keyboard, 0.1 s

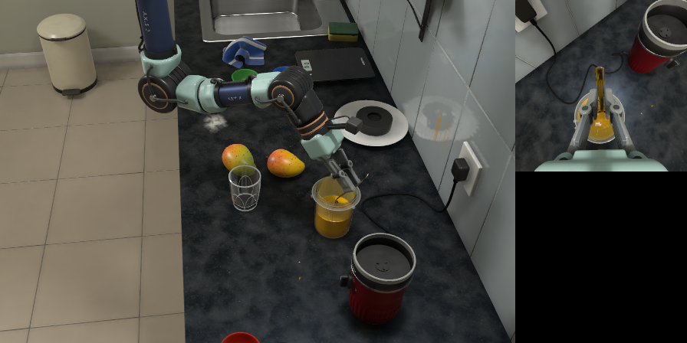R 192 846 875, 54 76 -35, -54 0 -84, 10. Camera 1004, 0 68 73, 100 0 0

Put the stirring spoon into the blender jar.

> f3 x10
